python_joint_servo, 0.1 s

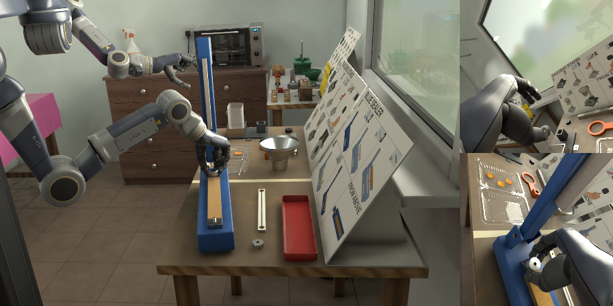R joints -38 25 14 85 4 -74 -16, 494 53 83, -1 -1 -100, 77 64 -1, 18, tips 16 32 124, 24 65 126, 6 66 124, -10 40 61, -21 40 55. L joints 93 98 -130 128 -37 -56 129, 452 379 273, 68 18 -71, -68 -18 -71, 48, tips 15 -15 124, 24 -78 125, 6 -79 125, -10 -40 66, -21 -39 59. Torso joints 635. Base. Camera 511 -1008 554, 3 93 -37, 100 -6 -7
right.servo_j([-0.666, 0.431, 0.239, 1.487, 0.063, -1.293, -0.271])
right.gripper.move(0.018)
right.move_thumb(0.016, 0.032, 0.124)
right.move_index(0.024, 0.065, 0.126)
right.move_middle(0.006, 0.066, 0.124)
right.move_ring(-0.010, 0.040, 0.061)
right.move_little(-0.021, 0.040, 0.055)
left.servo_j([1.626, 1.718, -2.277, 2.241, -0.652, -0.986, 2.249])
left.gripper.move(0.048)
left.move_thumb(0.015, -0.015, 0.124)
left.move_index(0.024, -0.078, 0.125)
left.move_middle(0.006, -0.079, 0.125)
left.move_ring(-0.010, -0.040, 0.066)
left.move_little(-0.021, -0.039, 0.059)
torso.move(0.635)
base.move(0.000, 0.000, 0.000)

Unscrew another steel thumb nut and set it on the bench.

right.servo_j([-0.602, 0.458, 0.229, 1.450, 0.213, -1.331, -0.522])
right.gripper.move(0.004)
right.move_thumb(0.016, 0.034, 0.124)
right.move_index(0.024, 0.063, 0.125)
right.move_middle(0.006, 0.065, 0.124)
right.move_little(-0.021, 0.039, 0.056)
left.servo_j([1.629, 1.719, -2.278, 2.242, -0.654, -0.984, 2.251])
left.move_ring(-0.010, -0.041, 0.066)
